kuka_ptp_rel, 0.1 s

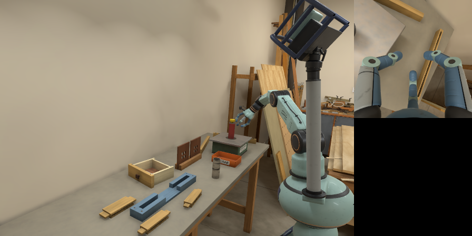R joints 55 53 50 46 61 9, 526 -526 187, 61 8 -79, 14 -99 1, 50, tips 0 -33 146, 29 17 147, -29 17 147. Torso joints 274. Base. Camera -152 1299 617, 57 -80 -21, -81 -59 3

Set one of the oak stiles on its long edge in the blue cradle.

PTP_REL {A1 -0.01, A2 -0.18, A3 0.30, A4 0.05, A5 -0.11, A6 -0.11}
GRIP(51.2)
SET_base({forward 3.3, left -9.7, turn_left 0.14})
